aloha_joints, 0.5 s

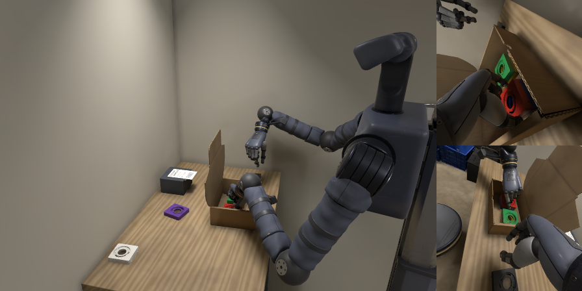R joints 40 37 -22 86 84 -99 -50, 513 -241 981, -16 3 -99, 17 99 0, 13, tips 15 27 124, 15 66 125, 6 43 74, -10 40 66, -21 39 60. L joints 20 14 -37 107 24 -69 -38, 514 16 887, 42 12 -90, -29 96 0, 48, tips 15 -4 125, 15 -89 126, 6 -45 63, -10 -43 56, -22 -42 51. Torso joints 760. Base. Camera 31 1006 1618, 45 -81 -39, -87 -48 0
[0.354, 0.237, -0.651, 1.861, 0.425, -1.204, -0.669, 0.50, 0.015, -0.004, 0.125, 0.015, -0.089, 0.126, 0.006, -0.045, 0.063, -0.010, -0.043, 0.056, -0.022, -0.042, 0.051, 0.700, 0.654, -0.391, 1.500, 1.466, -1.730, -0.880, 0.13, 0.015, 0.027, 0.124, 0.015, 0.066, 0.125, 0.006, 0.043, 0.074, -0.010, 0.040, 0.066, -0.021, 0.039, 0.060, 0.760, 0.000, 0.000, 0.000]

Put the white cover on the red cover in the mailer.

[0.353, 0.237, -0.651, 1.862, 0.425, -1.204, -0.668, 0.58, 0.015, 0.002, 0.125, 0.015, -0.095, 0.126, 0.006, -0.043, 0.071, -0.010, -0.041, 0.061, -0.022, -0.040, 0.055, 0.700, 0.654, -0.391, 1.500, 1.466, -1.730, -0.880, 0.13, 0.015, 0.027, 0.124, 0.015, 0.067, 0.125, 0.006, 0.044, 0.075, -0.010, 0.041, 0.066, -0.021, 0.039, 0.059, 0.760, 0.000, 0.000, 0.000]
